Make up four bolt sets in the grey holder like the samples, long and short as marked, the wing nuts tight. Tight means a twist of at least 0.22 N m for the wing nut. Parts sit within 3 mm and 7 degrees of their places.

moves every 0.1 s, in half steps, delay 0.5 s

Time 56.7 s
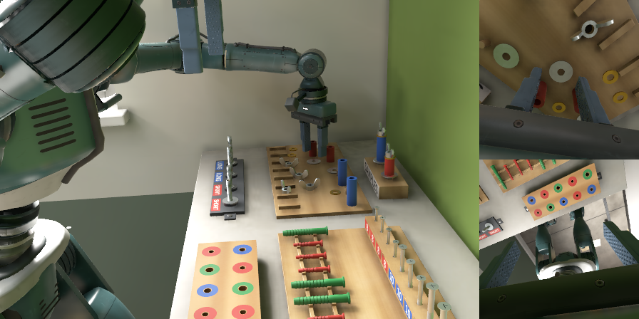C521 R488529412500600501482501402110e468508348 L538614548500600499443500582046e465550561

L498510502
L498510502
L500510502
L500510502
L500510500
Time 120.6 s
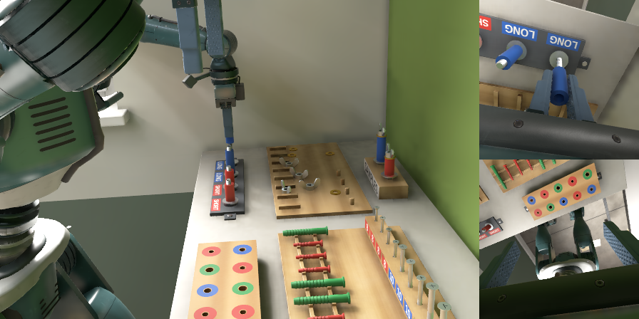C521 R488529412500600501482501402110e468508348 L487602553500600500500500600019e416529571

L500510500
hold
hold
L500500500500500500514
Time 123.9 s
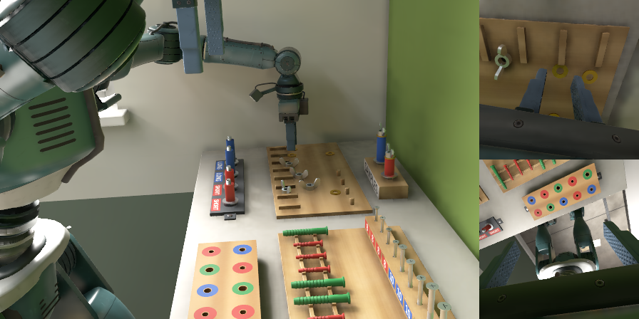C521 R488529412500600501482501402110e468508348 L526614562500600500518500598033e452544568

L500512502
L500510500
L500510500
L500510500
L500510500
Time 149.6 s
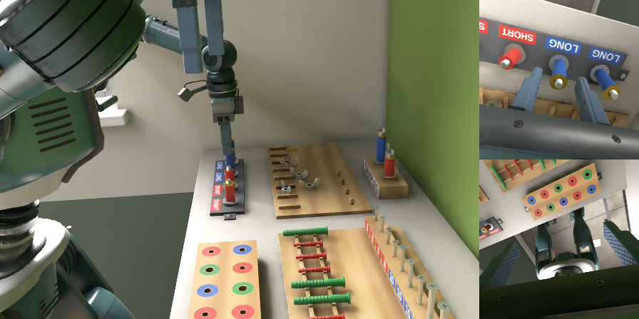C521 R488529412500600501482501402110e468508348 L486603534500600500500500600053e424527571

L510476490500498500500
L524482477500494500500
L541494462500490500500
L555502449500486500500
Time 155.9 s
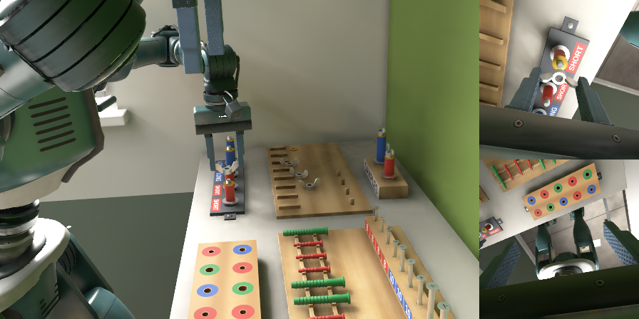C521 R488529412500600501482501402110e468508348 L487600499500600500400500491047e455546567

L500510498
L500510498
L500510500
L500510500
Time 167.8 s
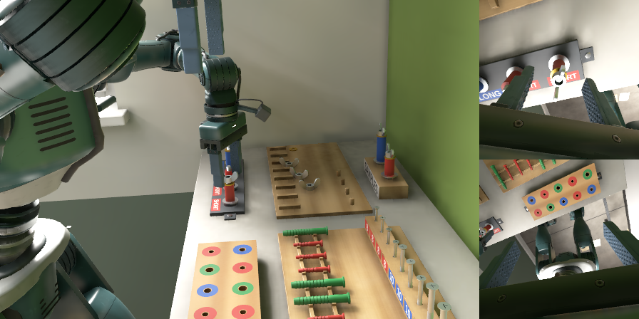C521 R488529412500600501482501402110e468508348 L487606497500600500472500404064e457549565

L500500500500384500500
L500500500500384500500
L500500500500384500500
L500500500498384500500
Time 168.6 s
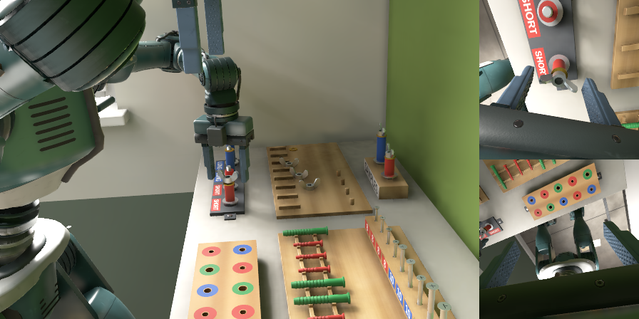C521 R488529412500600501482501402110e468508348 L487606497500600500599500483064e457549565

L500500500498384500500
L500500500498384500500
L500500500500386500500
L500500500500386500500e502496500
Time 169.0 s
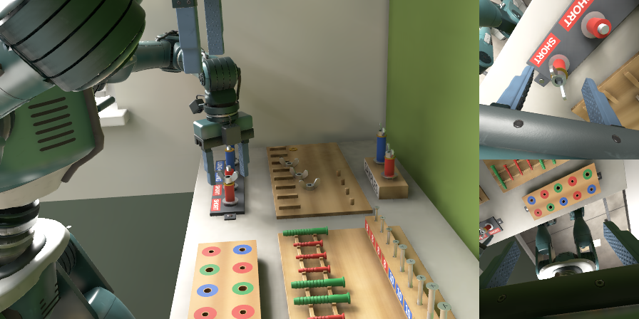C521 R488529412500600501482501402110e468508348 L487606497500600500578500563064e457549565

L500500500498386500500
L500500500498386500500
L500500500500386500500
L500500500500384500500
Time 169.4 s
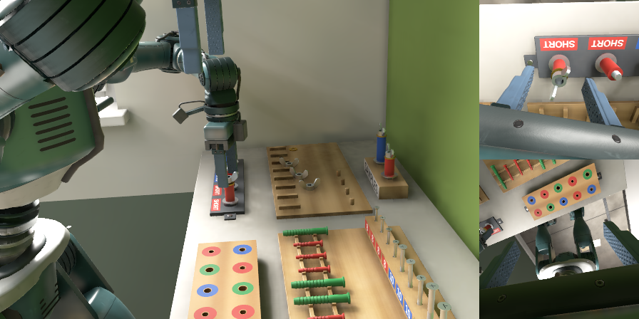C521 R488529412500600501482501402110e468508348 L487606497500600500505500600064e457550565

L500500500500384500500
L500500500498386500500
L500500500498392500500
L500500500500430500500
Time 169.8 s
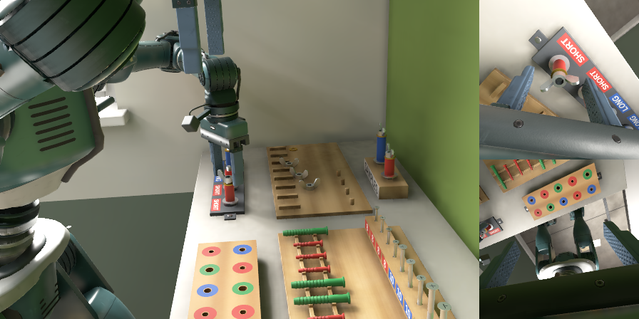C521 R488529412500600501482501402110e468508348 L487606497500600500429500570064e457549565

L500500500500474500500
hold
hold
L500500500500500500460
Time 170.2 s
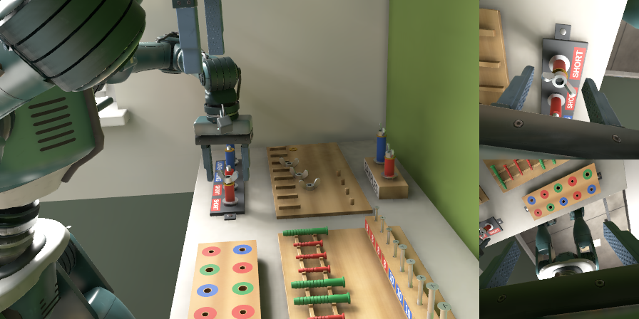C521 R488529412500600501482501402110e468508348 L487606497500600500400500495064e456550565

L500500500500500500460
L500500500500500500460
L500500500500502500463
hold
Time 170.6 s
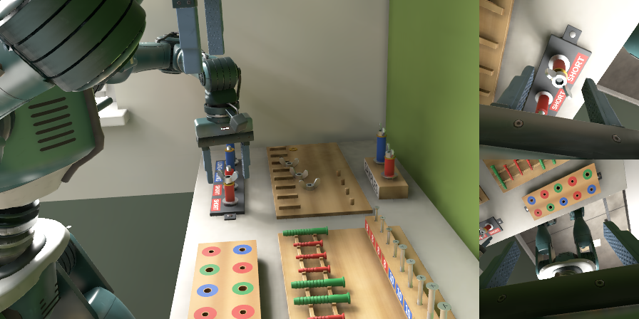C521 R488529412500600501482501402110e468508348 L487606497500600500401500483064e456550565

L500500500500500500500
hold
hold
L500500500500508500500
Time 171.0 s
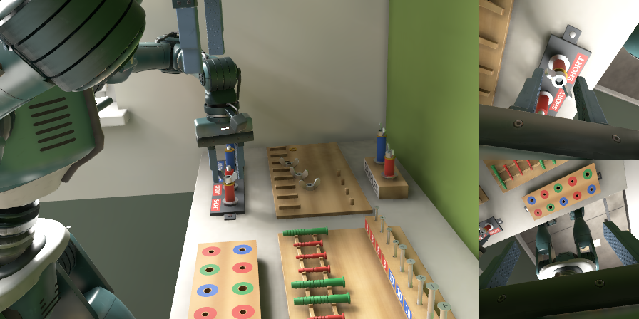C521 R488529412500600501482501402110e468508348 L487606497500600500401500483032e456550565

L500500500500546500495
L500500500500588500500
L500500500500610500500
L502500500502614500500e504494501
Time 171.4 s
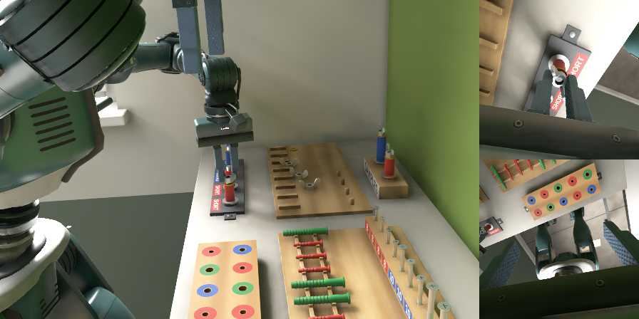C521 R488529412500600501482501402110e468508348 L487606497500600500401500483017e456550565

L502500500502614500500
L502500500500614500500
L500500500500614500500
L500500500500616498500
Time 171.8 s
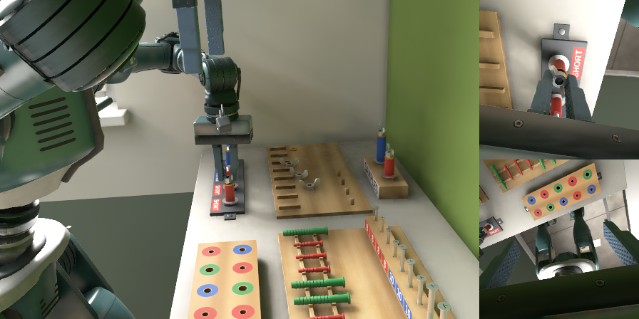C521 R488529412500600501482501402110e468508348 L487606497500600500407500536017e456550565

L500500500500616498500
L500500500500614500500
L500500500502614500500
L500500500502614500500
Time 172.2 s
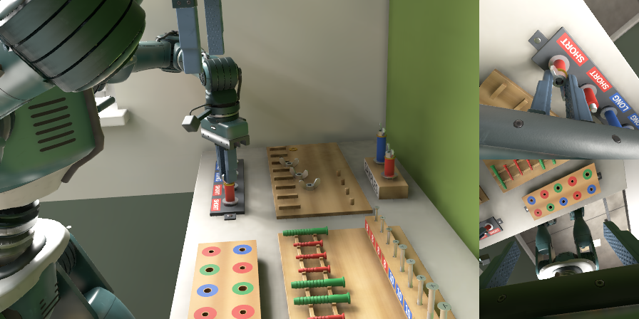C521 R488529412500600501482501402110e468508348 L487606497499600500465500593017e457549565

L502500500500616500500
L502500500500616500500
L500500500500614498500
L500500500500614498500
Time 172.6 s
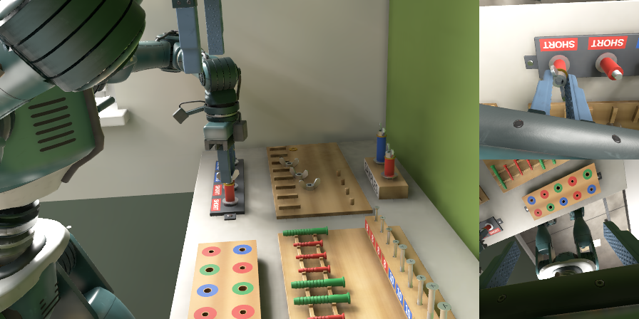C521 R488529412500600501482501402110e468508348 L487606497500600500546500589017e457549565

L502500500500614498500
L502500500500616500500e502492500
L502500500500616498500
L500500500500614498500
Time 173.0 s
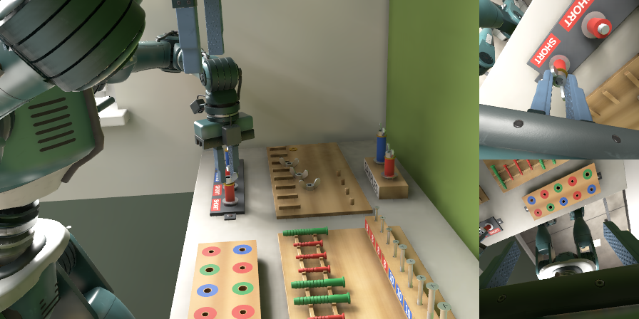C521 R488529412500600501482501402110e468508348 L487606497499600500597501524017e457549565

L500500500500614498500
L500500500502614500500
L500500500502614500500
L500500500500616500500
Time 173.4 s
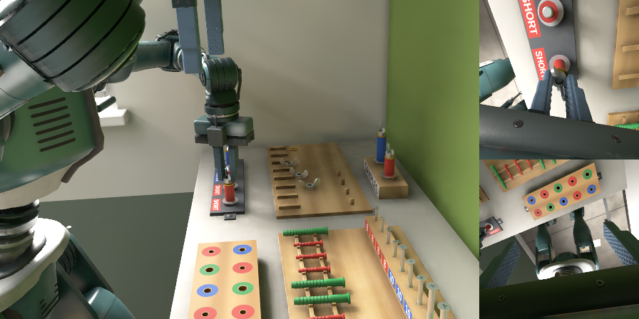C521 R488529412500600501482501402110e468508348 L487606497500600500583500444017e457548565

L500500500500616500500
L500500500500614500500
L500500500500614500500
L502500500500608500500
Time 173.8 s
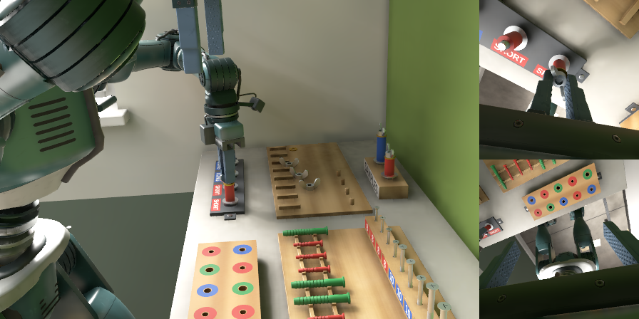C521 R488529412500600501482501402110e468508348 L487606497500600500514500401017e457548565

L502500500500568500500
L502500500500526498500
hold
hold
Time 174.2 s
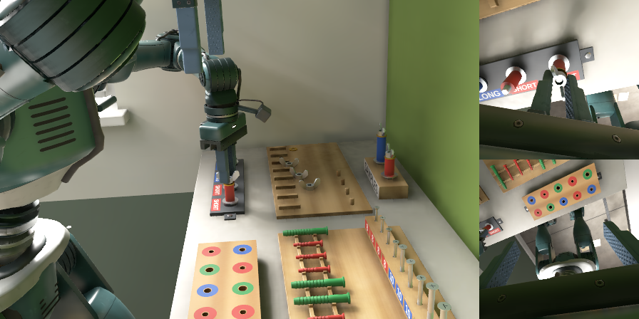C521 R488529412500600501482501402110e468508348 L487606497500600500436500424017e457548565

L500500500500498500540
L500500500500498500540
L500500500500500498540
L500500500500500498537
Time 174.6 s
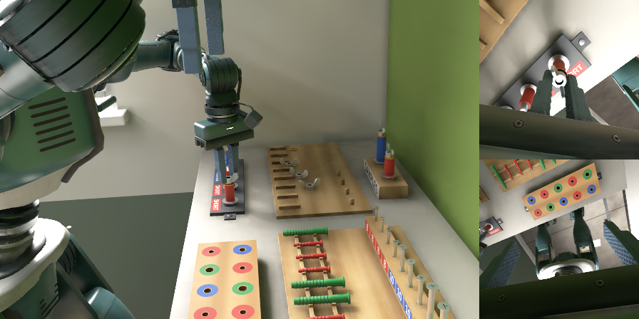C521 R488529412500600501482501402110e468508348 L487606497500600500415500447017e457548565

L500500500500500500500
hold
hold
hold
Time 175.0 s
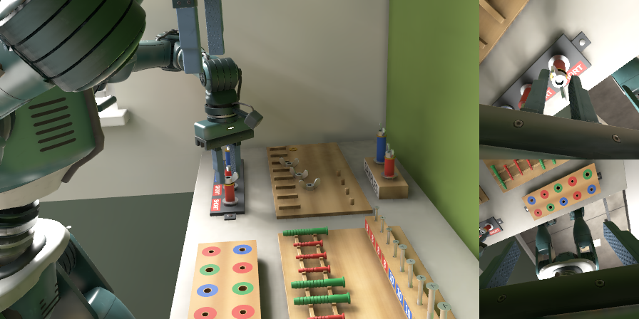C521 R488529412500600501482501402110e468508348 L487606497500600500416500446036e457548565

L500500500500492500500
L500500500500454500500
L500500500500412500500
L500500500500390500500e502494500
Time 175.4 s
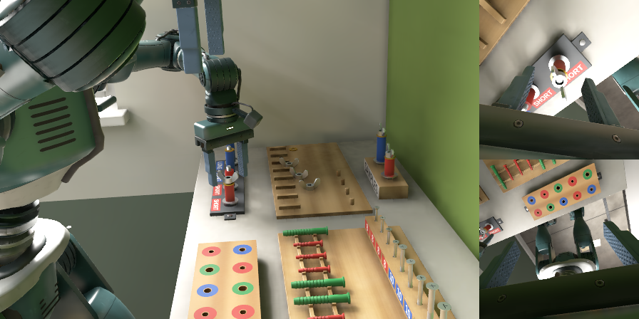C521 R488529412500600501482501402110e468508348 L487606497500600500416500446064e457548565

L500500500500386500500
L500500500500386500500
L500500500500386500500
L500500500500384500500
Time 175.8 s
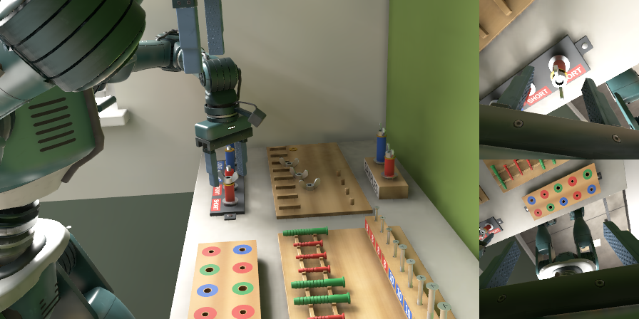C521 R488529412500600501482501402110e468508348 L487606497500600500437500422064e457549565

L500500500498384500500
L500500500498384500500
L500500500500386500500
L500500500500386500500
